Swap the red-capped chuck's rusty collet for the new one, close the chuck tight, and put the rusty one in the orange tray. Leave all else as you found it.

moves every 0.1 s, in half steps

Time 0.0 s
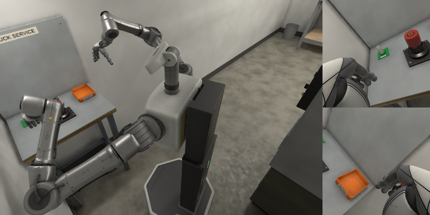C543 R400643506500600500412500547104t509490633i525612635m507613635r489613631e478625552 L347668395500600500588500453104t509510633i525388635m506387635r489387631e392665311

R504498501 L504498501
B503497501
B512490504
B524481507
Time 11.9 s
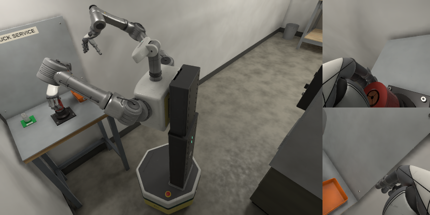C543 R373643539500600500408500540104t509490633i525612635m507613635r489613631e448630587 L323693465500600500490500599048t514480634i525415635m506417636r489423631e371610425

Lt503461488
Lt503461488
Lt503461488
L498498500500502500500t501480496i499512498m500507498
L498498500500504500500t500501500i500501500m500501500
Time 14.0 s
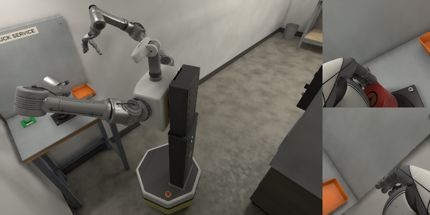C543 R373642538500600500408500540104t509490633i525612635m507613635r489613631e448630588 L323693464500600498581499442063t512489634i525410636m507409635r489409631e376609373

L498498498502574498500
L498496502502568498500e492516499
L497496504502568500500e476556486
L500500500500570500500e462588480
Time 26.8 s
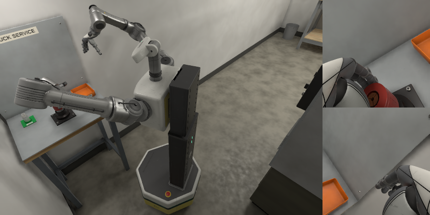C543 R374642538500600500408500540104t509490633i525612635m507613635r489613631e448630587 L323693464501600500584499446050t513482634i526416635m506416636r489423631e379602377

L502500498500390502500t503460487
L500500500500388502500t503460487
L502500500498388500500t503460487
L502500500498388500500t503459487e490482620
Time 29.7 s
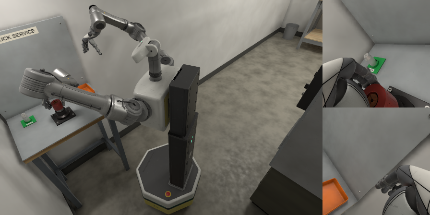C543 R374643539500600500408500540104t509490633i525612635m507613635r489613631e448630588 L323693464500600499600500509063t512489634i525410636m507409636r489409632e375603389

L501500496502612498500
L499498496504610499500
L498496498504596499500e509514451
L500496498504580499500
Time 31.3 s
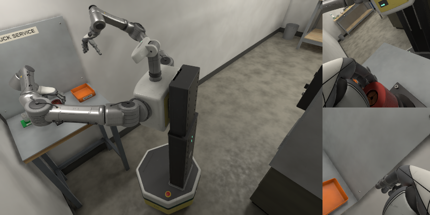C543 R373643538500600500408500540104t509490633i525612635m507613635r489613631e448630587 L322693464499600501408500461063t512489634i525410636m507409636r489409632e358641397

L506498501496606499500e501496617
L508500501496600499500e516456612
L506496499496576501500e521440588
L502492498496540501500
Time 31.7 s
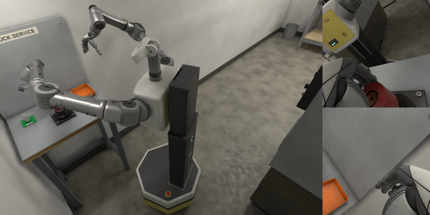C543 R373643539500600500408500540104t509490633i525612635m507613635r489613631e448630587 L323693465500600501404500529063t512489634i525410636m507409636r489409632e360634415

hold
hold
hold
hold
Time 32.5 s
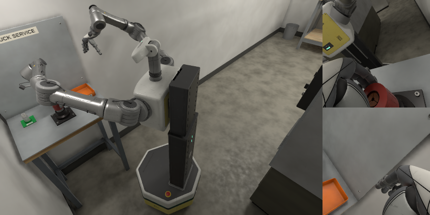C543 R374642539500600500408500540104t509490633i525612635m507613635r489613631e448630588 L323692465499600500405500531055t513485634i525414636m507414636r489413632e361632417

L504498499500470500500t501493500i500503499m500503499r500507500e498500500
L502498498500448500500t501487498i499507498m500502498r500503500
L500498498500422500500t502471494i498515497m500505498e498496459
L501500496502400500500t504460488i498522495m500510497
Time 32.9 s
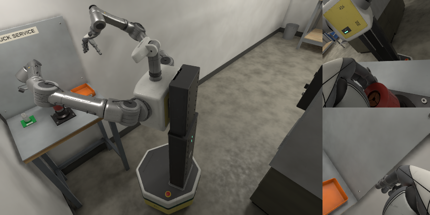C543 R373643539500600500408500540104t509490633i525612635m507613635r489613631e448630588 L323692465499600499400499495050t513482634i525416635m507417635r489420632e361631411

L503498494502390500500t503462489e499500395
L505498495502388498500t504460488i498525495m500512498r500502500e502518375
L505498495502388498500t504460488r500503500
L505498497502386500500t504460488i498524495
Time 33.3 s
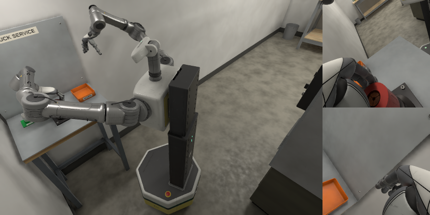C543 R373643538500600500408500540104t509490633i525612635m507613635r489613631e448629588 L322692465500600498434499425048t513481634i525417635m507418635r489421632e362630387

L507498497502386500500t504460487e540456409
L507498497504390501500t504460487e546438432
L507498497502400502500t504460487
L506498499502410502500t504460488e545414499
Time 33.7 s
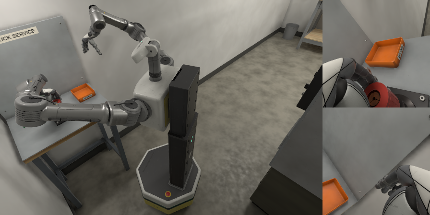C543 R373642538500600500408500540104t509490633i525612635m507613635r489613631e448630588 L322692464501600499499499400048t513481634i526416635m507418635r489423632e372617373

L508500501502424502500t504461487
L508498503502442502500t504461487e539410554
L508500503500456500500t504461488e538414574
L506498501500462500500t504461488m500512497e532430571
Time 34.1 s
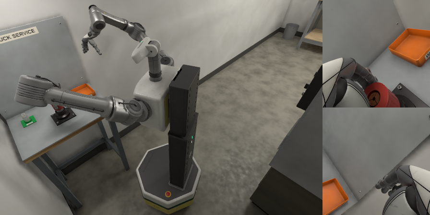C543 R373642538500600500408500540104t509490633i525612635m507613635r489613631e448630587 L322692464501600500551500414048t513481634i526416635m507418636r489423632e381598381

L508498501498462500500t504461488e515470533
L508500503498462502500t503461488e495510491
L508500503500450502500t503461488e475542464
L508500503502422500500t503461488e461562466
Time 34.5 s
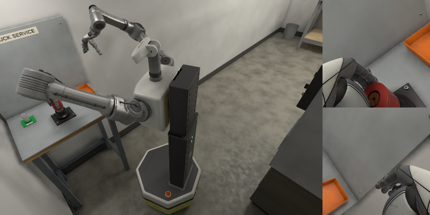C543 R373642538500600500408500540104t509490633i525612635m507613635r489613631e448630587 L322692464501600499575499434048t513481634i526416635m507418636r489423632e382598380

L506500503502398500500t503461488e454566493
L505498505500388500500t503461488e461538543
L505498505498388500500t503461488
L503498507498388502500t503461488e487482617
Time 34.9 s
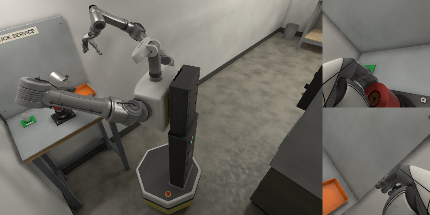C543 R374642538500600500408500540104t509490633i525612635m507613635r489613631e448630587 L323692463501600501600499505048t513481634i526416635m507418636r489423632e375605385

L503498507498388502500t503461488m500511497
L501498504498388500500t503461488e495494627
L501498504498388500500t503461488
L499498504498388500500t503461488
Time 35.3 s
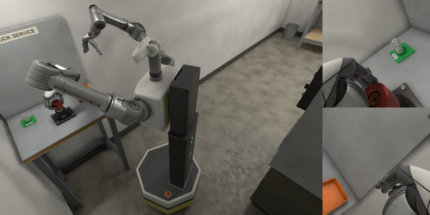C543 R374642539500600500408500540104t509490633i525612635m507613635r489613631e448630587 L323692464500600502565499576048t513481634i526417635m507418635r489423632e374603409

L499498504498388500500t503461488e497526605
L500498502498388500500t503461488e498530599
L500498502498408500500t503461488
L498498502498452500500t503462488
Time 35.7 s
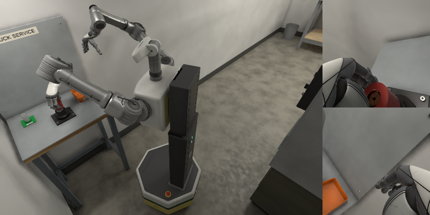C543 R374643539500600500408500540104t509490633i525612635m507613635r489613631e448629587 L324692465499600500494500600048t513481634i526416635m507418635r489423632e373608426

L498498498500486500500t503462488
Lt503462488m500512497
Lt503461488i497525494
Lt501478496i498514498m500507499
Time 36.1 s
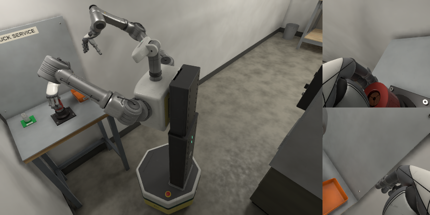C543 R374642539500600500408500540104t509490633i525612635m507613635r489613631e448629588 L323692465500600500488500599048t513481634i525416635m507418636r489423632e373608427

L498498498500504500500t500498500i500501500m500501500
L498498498500506500500t500501500i500499500m500499500r500499500
L498500498500510500500
L500500498500522500500t500500499m500499500r500498500
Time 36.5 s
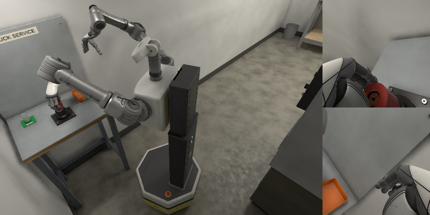C543 R374643539500600500408500540104t509490633i525612635m507613635r489613631e448629588 L323692464500600500493500600053t513483634i525414636m506416636r489422632e373608427

L500498498500540500500i500499500m500499500r500498500
L502498498502562500500t499503500i500496500m500496500r500495500e506480471
L502498498502586500500t499508500i500492500m501492499r500489500
L503498496500604502500t499508500m501492499r500489500
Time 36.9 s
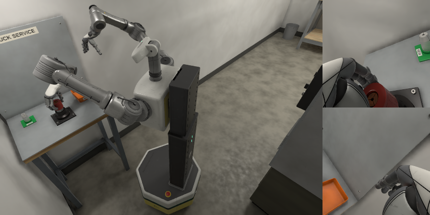C543 R374643539500600500408500540104t509490633i525612635m507613635r489613631e448630587 L323692465500600500544500590063t512488634i525408636m507410635r489414632e374604419

L501496496502610502500t499504500i500497500m500497500e503480410
L503498496502612500500t500499500i500501500m500501500
L503498496502612500500i500503500m500503500
L501500496502612500500m500502500e497520384
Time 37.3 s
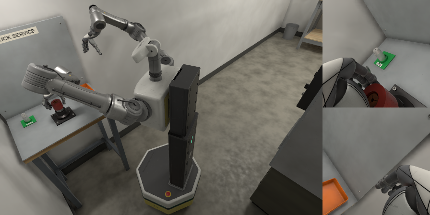C543 R374642539500600500408500540104t509490633i525612635m507613635r489613631e448630588 L323692464500600500596500530065t512489634i525408636m507409635r489409632e375601398

L500500498502612498500e492544376
L502498498502612498500
L499500494502610498500
L499498496504604501500
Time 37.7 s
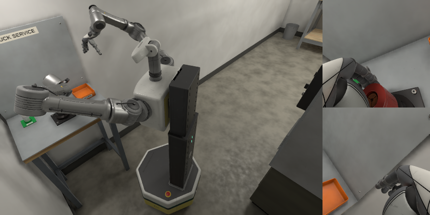C543 R373642538500600500408500540104t509490633i525612635m507613635r489613631e448630588 L323692464501600498587498451064t512489634i525409636m507410635r489409632e375609375

L500498498504588501500e509508467
L500496500504576499500
L498496500502572498500e491522493
L498496502502572500500e472564482
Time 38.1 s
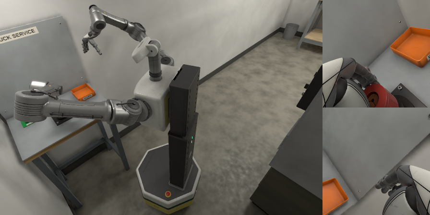C543 R374643539500600500408500540104t509490633i525612635m507613635r489613631e448630588 L323692464500600499546499411063t512489634i525409636m507410635r489409632e376611370

L500500500500572500500e462590482
L500500498500578498500e456600498
L502498498501594496500
L504498501501606496500
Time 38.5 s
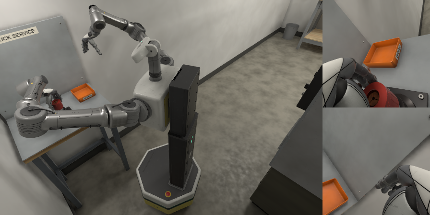C543 R373642538500600500408500540104t509490633i525612635m507613635r489613631e448630588 L322692464499600499485499401063t512489634i525409636m507410635r489409632e368629369

L505498505501612496500
L506498503498612498500e458546609
L506498503498612498500
L506498503498612498500e475526632
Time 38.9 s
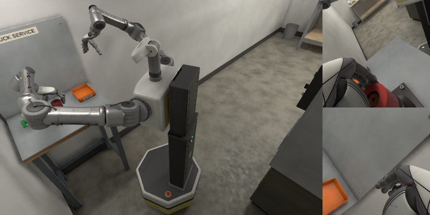C543 R373643538500600500408500540104t509490633i525612635m507613635r489613631e448630587 L322692465499600501418500443063t512489634i525409636m507410635r489409632e360639387

L506500501496612497500e484514637
L506498501496608499500
L506498501496602501500e506478612
L506500499494592501500e521442604
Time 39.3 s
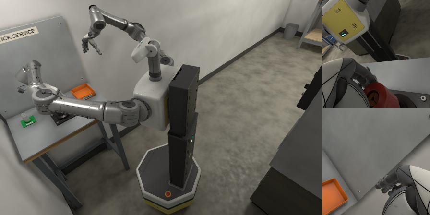C543 R373643538500600500408500540104t509490633i525612635m507613635r489613631e448630587 L323693465500600502401499517063t512489634i525409636m507410635r489409632e358639409

L504494499494558501500e521448576
L502494498496522501500
hold
hold
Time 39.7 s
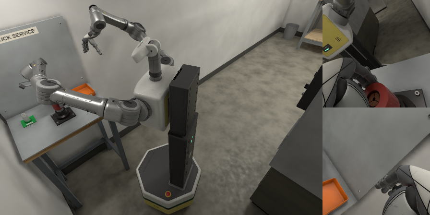C543 R374643539500600500408500540104t509490633i525612635m507613635r489613631e448629588 L323692465499600500406499534063t512489634i525409636m507410635r489409632e361632417

hold
L504498499
Lt501497500i499503500m500503500r500503500
L504496499500498500500t501493501i499506500m500507500r500507500
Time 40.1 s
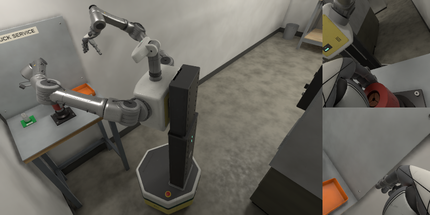C543 R374643539500600500408500540104t509490633i525612635m507613635r489613631e448629588 L323692465499600499406500534063t512488634i525410636m507410635r489409632e361632417

L503498496500494500500t502490501i500509500m500510500r500510500
L503498496500490498500t502489501i500511500m500511500r500511500
L502498498500480498500t500502500i500503500m500502500r500505500
L502498498500462500500t501487498i499506499m500503499r500502500
